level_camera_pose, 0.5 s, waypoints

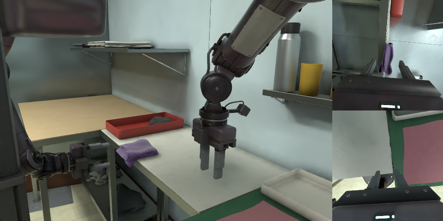R 112 295 597, -1 100 0, 48 0 -88, 42. L -215 378 875, 85 4 53, 3 -100 2, 66. Base. Camera 388, 0 24 97, 100 0 0
R528574399499600500548500412042 L446595469585504553503400502066 B500500500

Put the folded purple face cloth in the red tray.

L461594478
